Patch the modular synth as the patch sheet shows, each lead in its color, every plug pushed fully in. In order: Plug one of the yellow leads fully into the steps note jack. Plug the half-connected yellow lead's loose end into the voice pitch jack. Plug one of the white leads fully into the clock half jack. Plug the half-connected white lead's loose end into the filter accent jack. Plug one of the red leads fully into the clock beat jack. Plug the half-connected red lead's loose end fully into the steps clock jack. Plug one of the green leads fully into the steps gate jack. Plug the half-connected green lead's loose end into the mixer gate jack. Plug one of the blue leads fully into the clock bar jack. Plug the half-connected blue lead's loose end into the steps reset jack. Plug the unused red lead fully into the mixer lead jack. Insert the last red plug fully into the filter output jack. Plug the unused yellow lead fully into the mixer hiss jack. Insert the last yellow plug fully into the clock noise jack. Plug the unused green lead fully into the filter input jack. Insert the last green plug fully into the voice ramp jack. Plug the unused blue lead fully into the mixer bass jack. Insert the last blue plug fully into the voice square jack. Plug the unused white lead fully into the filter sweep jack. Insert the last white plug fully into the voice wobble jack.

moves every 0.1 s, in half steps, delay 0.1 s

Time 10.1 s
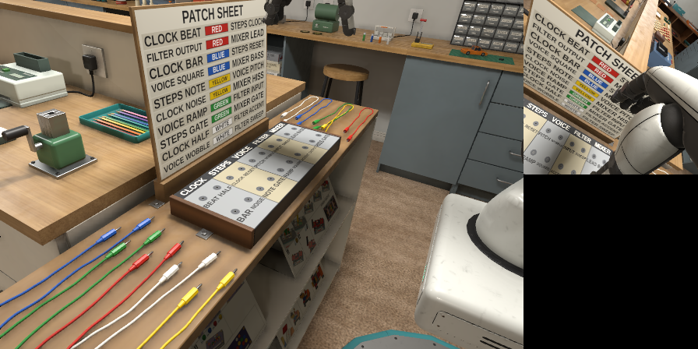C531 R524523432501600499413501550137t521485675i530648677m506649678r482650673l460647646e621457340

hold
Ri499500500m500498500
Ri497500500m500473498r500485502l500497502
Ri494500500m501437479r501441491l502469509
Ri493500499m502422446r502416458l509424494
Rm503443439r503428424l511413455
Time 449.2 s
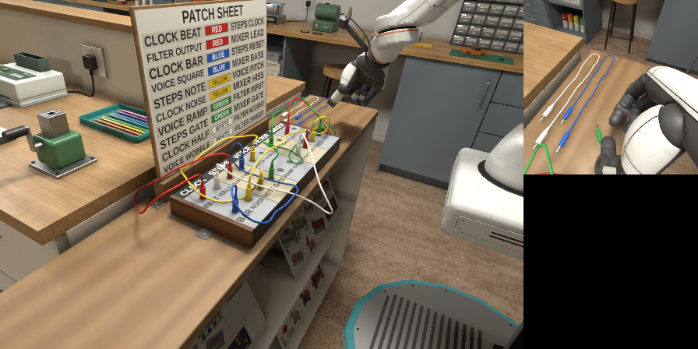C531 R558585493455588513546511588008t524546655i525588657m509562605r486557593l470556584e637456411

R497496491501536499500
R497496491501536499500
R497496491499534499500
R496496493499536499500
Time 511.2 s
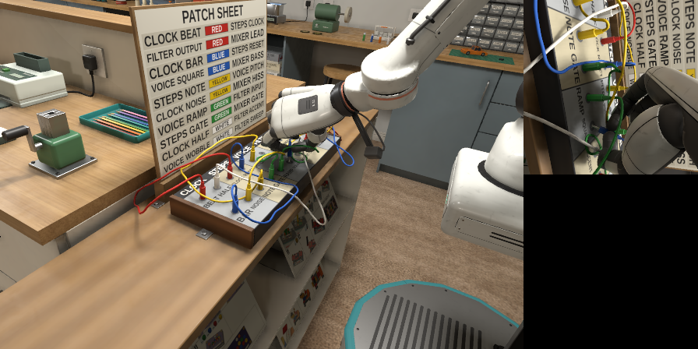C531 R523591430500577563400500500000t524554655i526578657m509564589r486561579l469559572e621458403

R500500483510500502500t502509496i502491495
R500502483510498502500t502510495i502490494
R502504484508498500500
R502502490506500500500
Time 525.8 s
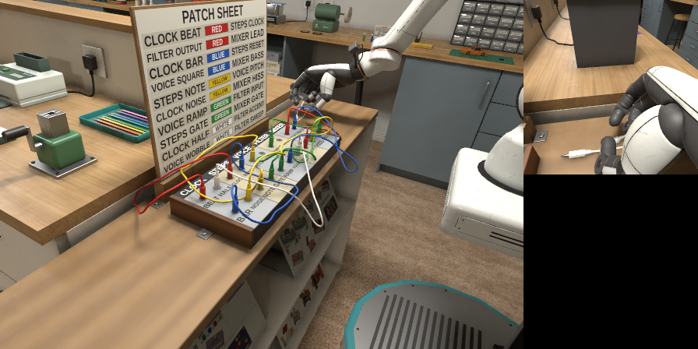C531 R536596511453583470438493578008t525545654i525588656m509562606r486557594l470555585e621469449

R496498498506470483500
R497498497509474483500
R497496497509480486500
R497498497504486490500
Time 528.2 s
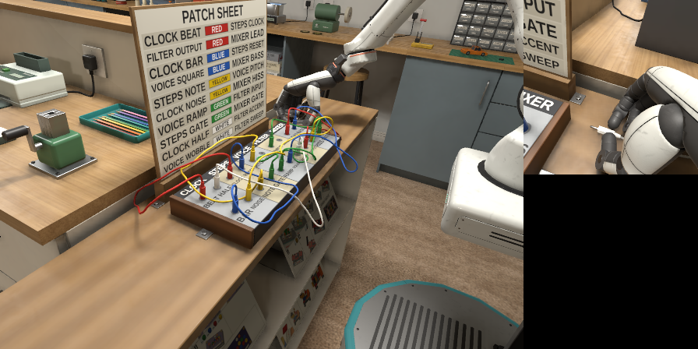C531 R530607500479591463413500550000t525552654i526582657m509561606r486557594l470555585e614474453

Rt499503500i500495500
Rt499499499i500499499
Rt499502498i500498498m500500497r500501497l500500497
Rt500502498i501498498m500499495r500500496l501500496
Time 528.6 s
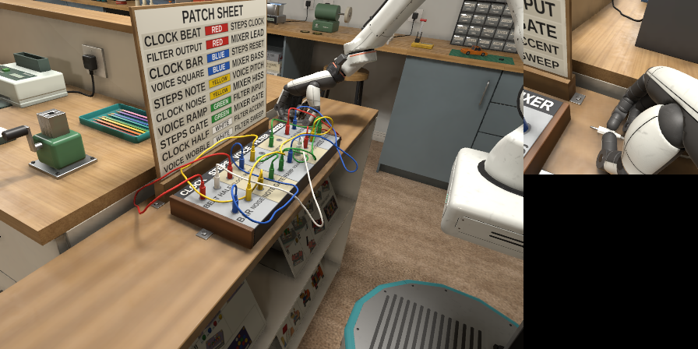C531 R530607500479591464413500550000t525552654i526579656m509561605r486557594l470555584e614475453

R501498499t500503499i500497499r500500496
R503492500m500500495r500500496l501501496
R503486500t500502500m500500495r500500496l501501496
R503482500i500499499r500500496
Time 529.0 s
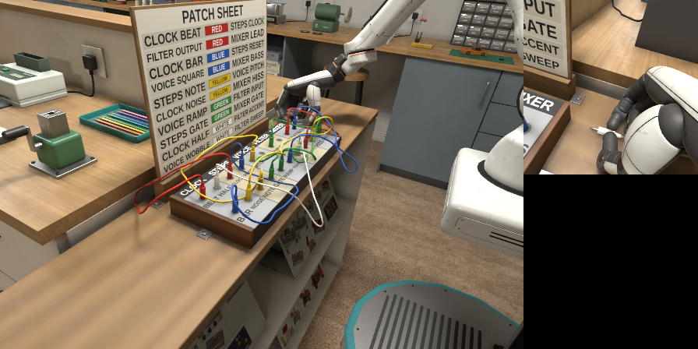C531 R530606500479591464413500550000t525553654i526578656m509561599r486557589l470556580e614474453

R501480501m500501497r499501497l500501498
R504476504r499502498
R507476507i500498500m500501500r499502499
R507478507
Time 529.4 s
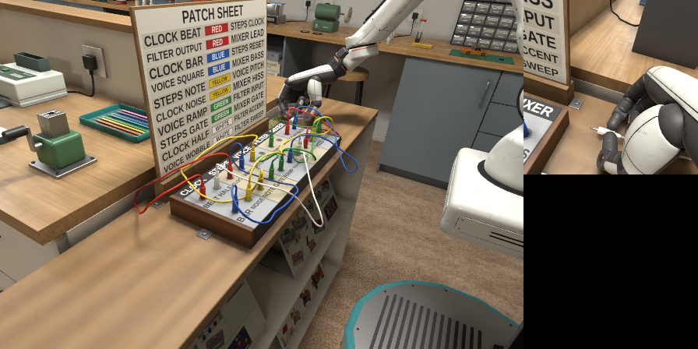C531 R531602501479591464414500550000t525553654i526578656m509562596r486558585l470557577e615473451

R506486506
hold
hold
R501498499
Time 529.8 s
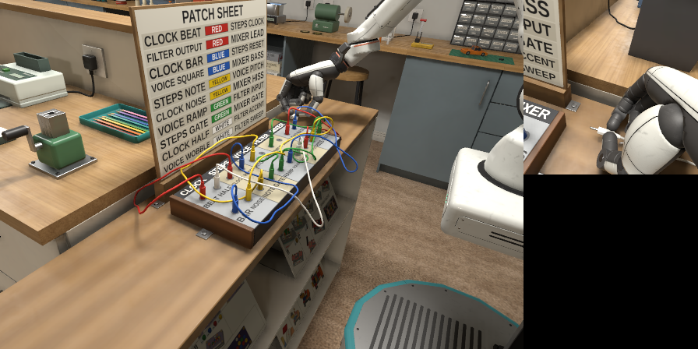C531 R532600502479591464413500550000t525553654i526578657m509562596r486559585l470557577e616472450

hold
R506486503503500500500t501503499i501497498
R511464509507502502500t501504499i501496498m500501498r500501498l500500499
R517438514513504504500m500501497r500501497l500501498
R522420520515504505500m500501496r500501497l500501497
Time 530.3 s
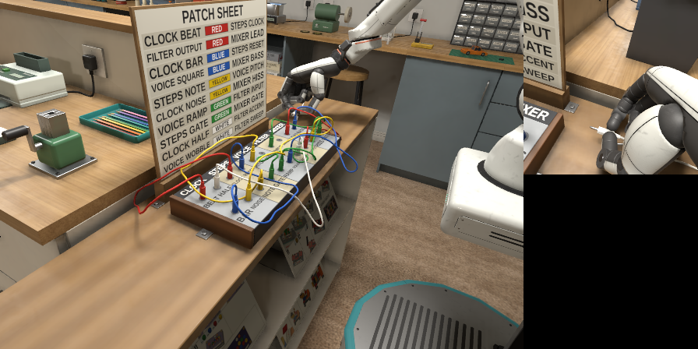C531 R533595504478592467414497551000t525553654i526578657m509563595r486559584l469557576e620468446

R525410520520504503500t500505498i500495498m500501496r500501497
R525404517523504503500t501506497i501494497r500501497l500501498
R523416492524502499500t501507497i501493497m500501498r500502498
R521434455528496492500t501508496i502492496
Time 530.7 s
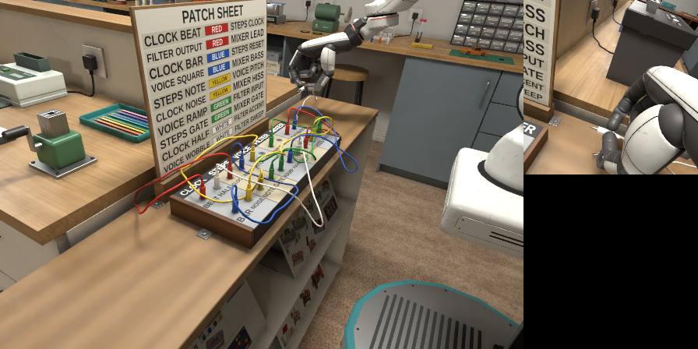C531 R537578509474595481416488553000t525553655i526578657m509564591r486560581l469559574e627462436

R513452430530490488500t501509496i502492495m500500499r499501499l501500499
R503460425531488486500
R499464426531486489500t501510496i501491495
R497470428531484489500
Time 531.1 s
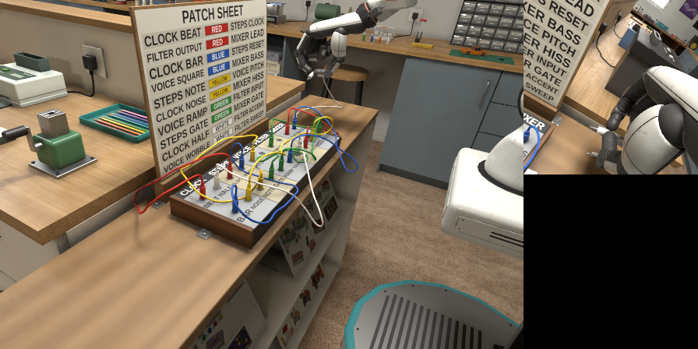C531 R541566498481598502413482545000t525553655i527578657m509564590r485561580l469559573e637456415

R497478431530482491500
R491488433528482492500
R486496436528482492500
R480500439528480492500
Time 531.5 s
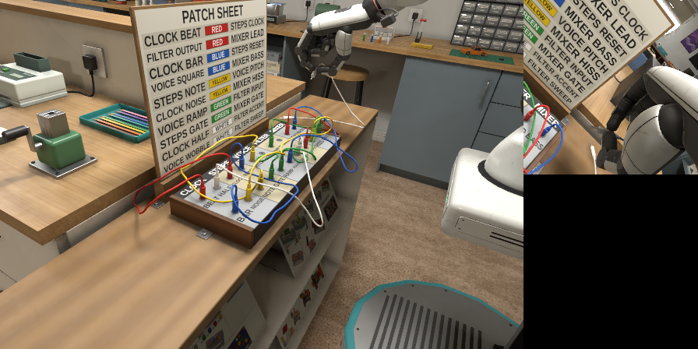C531 R540561484486596524407479529000t525553655i526578657m509564589r485561580l469559572e648456402

R479502443527480493500
R477502442527480493500t501508496i502492496m500500499
R473502446526480495500t500505497i501495497
R464500448527478496500i501496498
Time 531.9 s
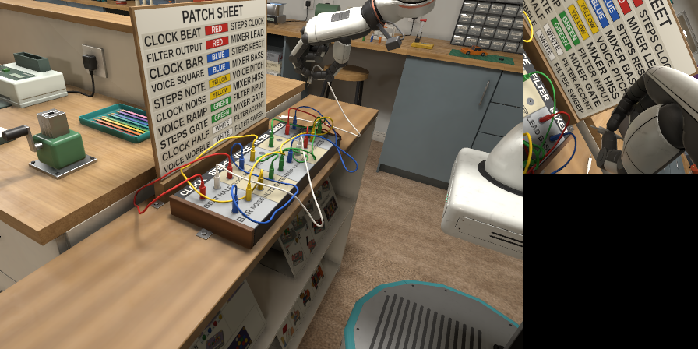C531 R535561472486589543403480510000t525553655i526578657m509564589r485561580l469559572e654456401

R451498455527478496500t500504498m500500501
R440500461527480499500t501505498i501495498
R441508468523482498500t501506497i501494497
R451520475517486498500t501507497
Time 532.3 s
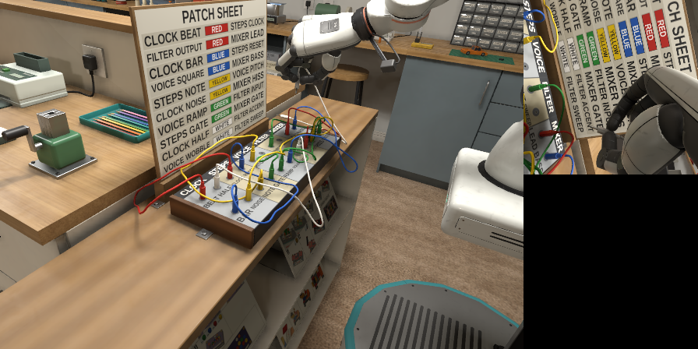C531 R525561464481578559402483491000t525553655i526578657m509564589r485561580l469559572e650456404

R468530484509490495500t501508496i501493496
R485540493502494493500t501509496i501492496m500500499
R494546500497498491500t501510495i502491495
R499548501497500491500
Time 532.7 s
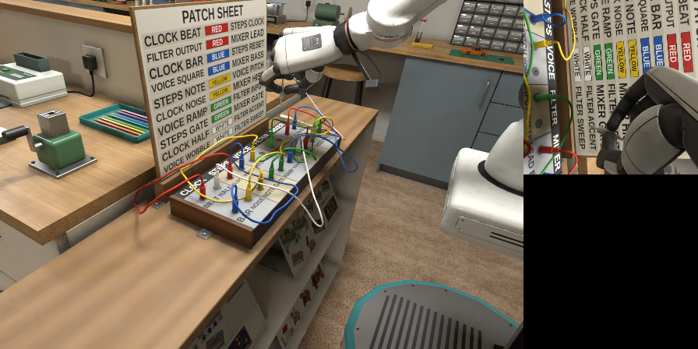C531 R517569460481574564402490482000t525553655i526578657m509564589r485561580l469559572e637456409

R500548500497500491500t501508496i502492496
R500548500497500491500t500505497i500495497
R500546500497500491500t500504498
R500540500496500493500m500500501
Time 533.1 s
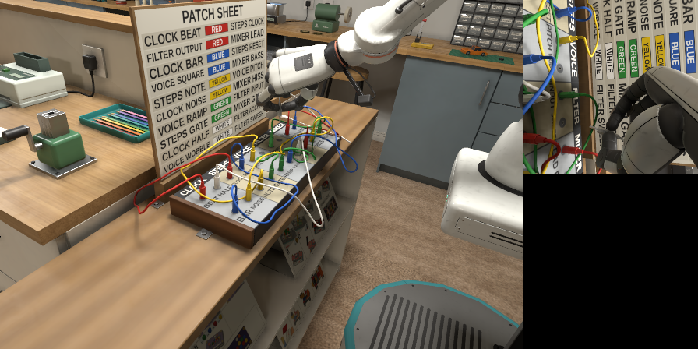C531 R517579460486577563402496483000t525553655i527578657m510564589r485561580l469559572e630457410

R500528500497498494500t501506497
R501512501t500505498
R503502500
Rl500500501
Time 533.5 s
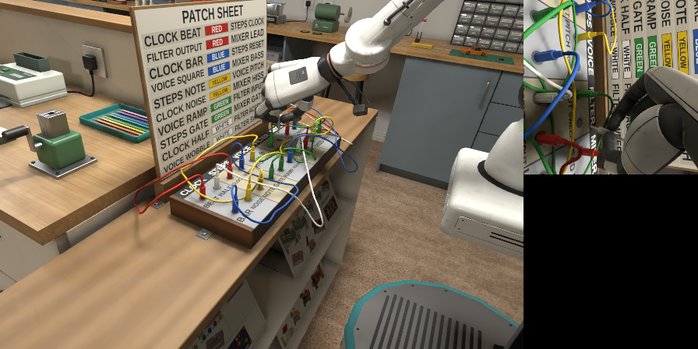C531 R516586460489578562402500482000t525553655i526578657m510564589r485561580l469559572e625458412

hold
R500504500r500500501
R499514501
R499520501
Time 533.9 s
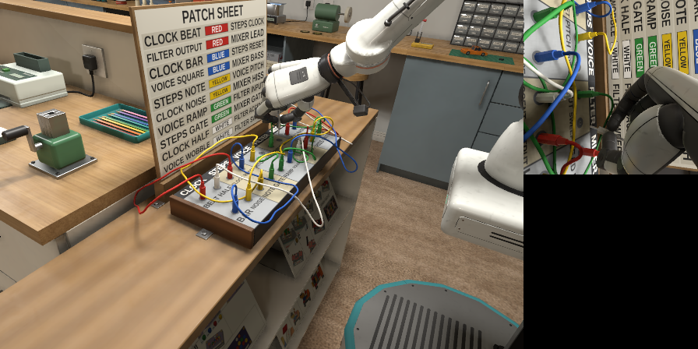C531 R516587460489578561402500482000t525553655i526578657m510564590r485561580l468559573e624458412

R500518503
R501510501
R503502500
hold
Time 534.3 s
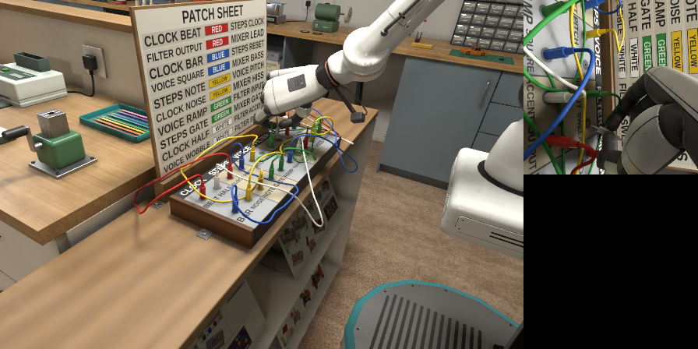C531 R516590460489578561402500482000t525553655i526578657m510564590r485561581l468559573e621459413

hold
hold
hold
R501500501
hold
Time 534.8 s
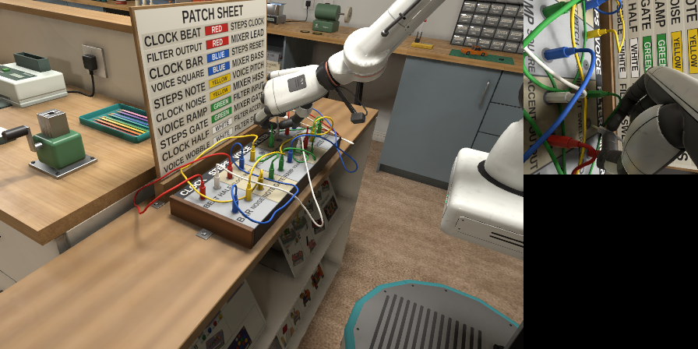C531 R516590460489578561402500482000t525553655i526578657m510564590r485561581l468559573e621459413

hold
R504500499
R506500497
R504500496l501500500
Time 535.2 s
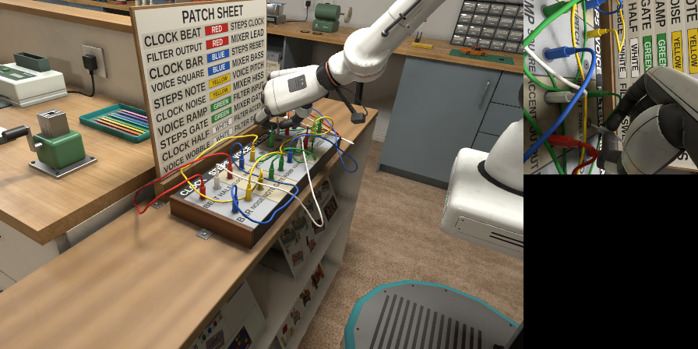C531 R517590460489578561402500482000t525553655i526578657m510564590r485561581l468559573e621459413

R503500497r500500499
R503502497t500506497i501495497l501500499
R503504497t500505498i501495498
R504506496
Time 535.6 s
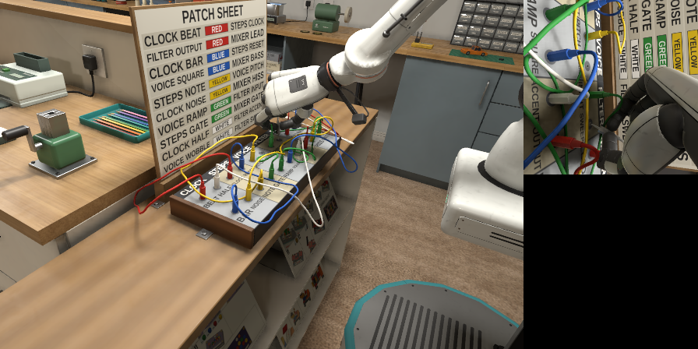C531 R517591459489578561402500482000t524553655i526578657m510564590r486561580l469559573e621459413

R501504496t500507497i501494497
R502498493t501505498i501495498
R503496489497500500500t501505498
R505496485
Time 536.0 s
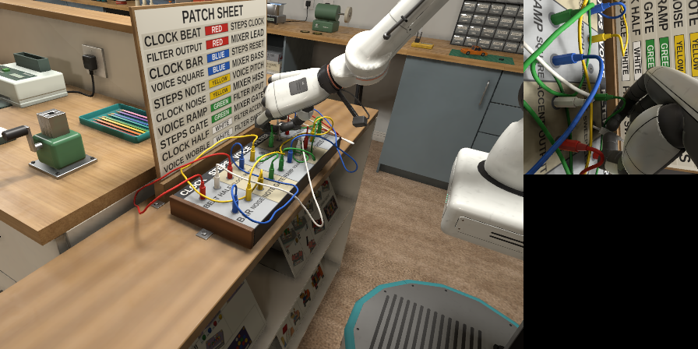C531 R517591458489578561402500482000t524553655i526578657m510564590r486561580l469559572e621459413

R505498485i501494497
R502500484497500500500
R502502484t501507497i501493496
hold
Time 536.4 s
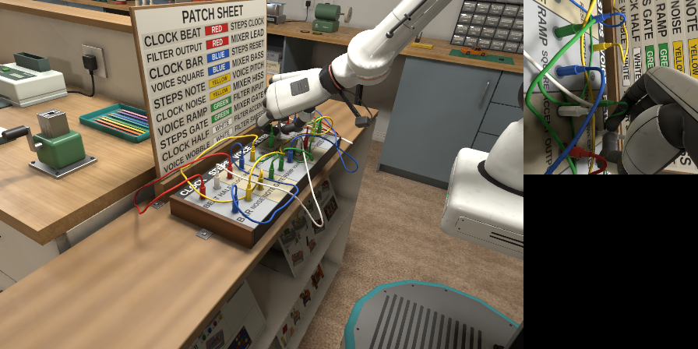C531 R517591455489579560402500482000t524553655i526578658m510564590r486561580l469559572e622458412

R503500497t502509496i502492495
Ri502491495
Rt502511495i502490494m500500499r500501499
Rt502513494i502488493
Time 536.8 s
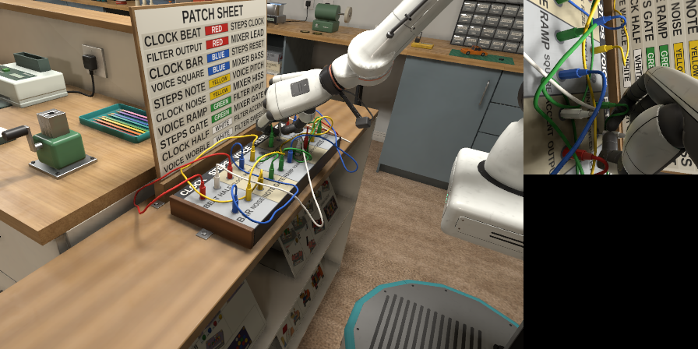C531 R517592454489580559402500482000t524553655i526578658m510564590r486561580l469559572e622458412

R504500499t503518491i504483490m499500500r500501500
R507502499t503519490i504482489
R507506499
R504510499t503520489i504481488
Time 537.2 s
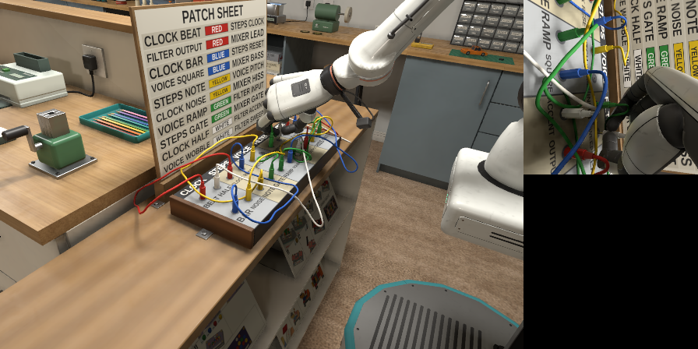C531 R518592454489580560402500482000t524553655i526578658m509564589r486561580l469559572e622458412

R504514499
R506514500
R506512500
R506514500
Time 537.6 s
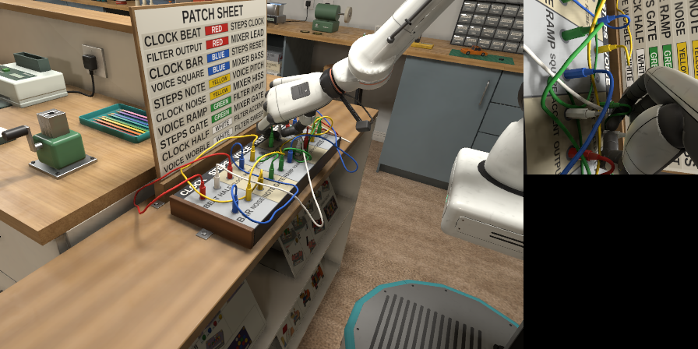C531 R518593454489580560402499482000t523554655i527578658m509564589r486562580l469559572e621459412

R506518500
R504518501
R504518501
hold
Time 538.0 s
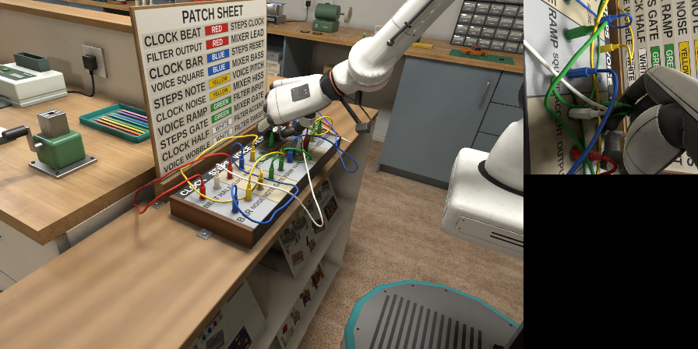C531 R518594454488580559402499482000t521554654i527578658m509564589r486562580l469559572e619459412

hold
hold
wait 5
R506508500t505516492i503483489m501500501r500499500l500500501
R506504500t504507496i501493494m500498507r500499502l502497503
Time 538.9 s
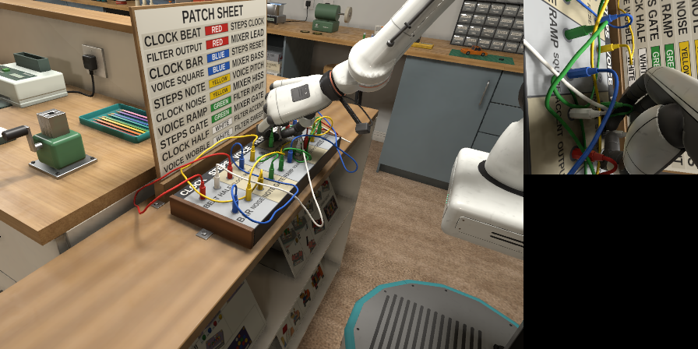C531 R518594454488580559402499482000t521554654i527578658m509564589r486562580l469559572e620459412

R504502501t503496500i499505498m500497508r500498507l501498506
R503502500t503491501i499509498m500499509r500497508l501498507
Rt502490501i499509499m500500507r500498506l500499505
Rt502492501i499508500m500500506
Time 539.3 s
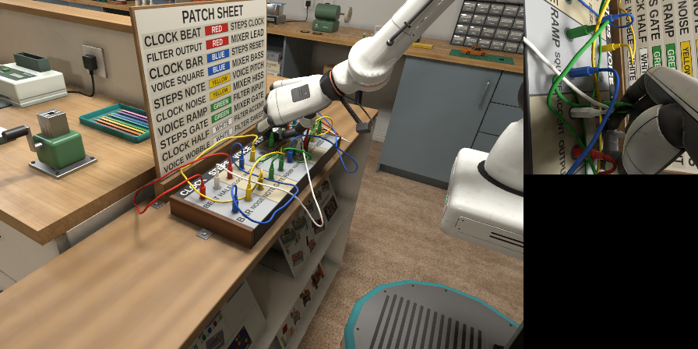C531 R518595454489580559402500482000t524551654i526582656m509561597r486559586l469557578e620459412

Rt501495500i499505500m500501507r500500503l500500502
Rt501497500m500501508l501500502
Ri500502501m500501504r500500503l501500502
Rt501500500i500500501r500500503l501500502
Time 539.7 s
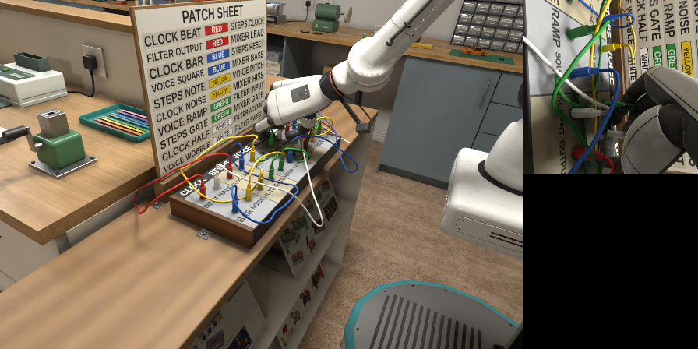C531 R518595454489580559402500482012t525543655i525590656m509562606r486558590l469556581e620459412

R501498501t500501500i500499501m499500499l500500502
R501488504t500502500r500499502l500500502
R498478507t500502500i500498500
R497474508t500502500m500500499
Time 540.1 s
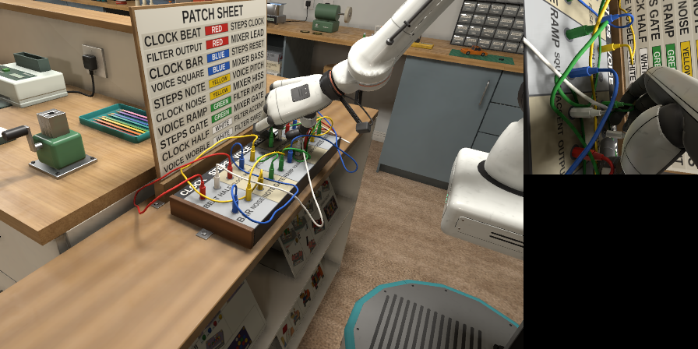C531 R518594454489580559402500482011t525543654i525590657m508562607r486558593l469556584e620459412

R497476508i500498500
Rt499501500
R501494501
hold
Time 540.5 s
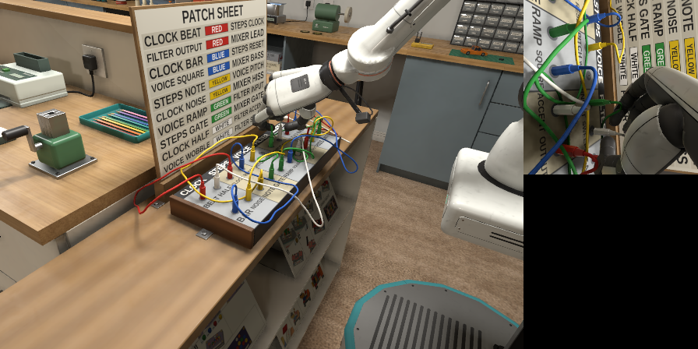C531 R517590455489580559402500482009t525545655i525588657m509562606r486557594l469556584e623458412

R500498500
Rt500502500i500496499
Rt500504500i501494499
hold
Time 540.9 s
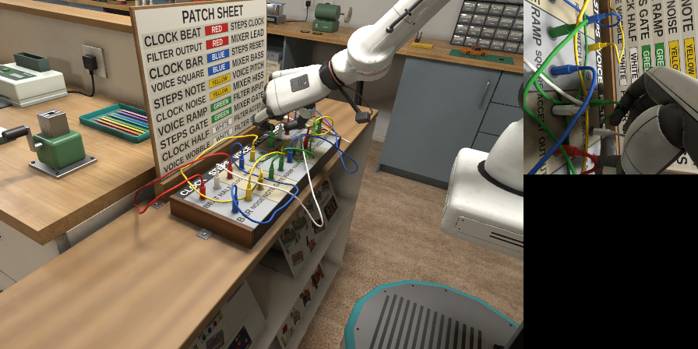C531 R517590455489580559402500482008t524546655i525588657m509562606r486557594l469556584e623458412

Rt500504500i501495500
Rt500503500i500495500
Ri500495500
Rt500503500i500495500
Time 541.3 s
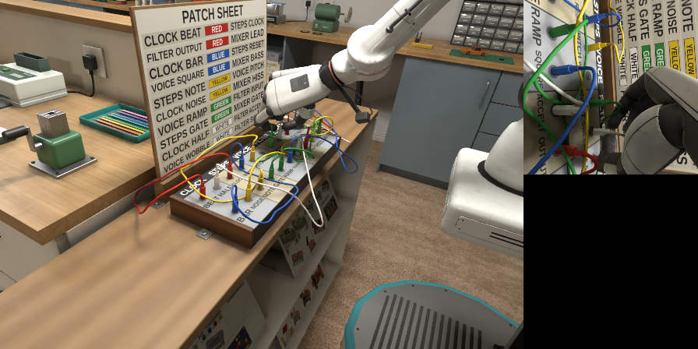C531 R517590455489580559402500482000t524550655i526581657m509562605r486557594l469556584e623458412

Rt500498500i500495500
Rt500502499i500497499
Rt501505498i501496498m500500498r500500498l501500498
Ri501496497m500500496r500501497l501500497
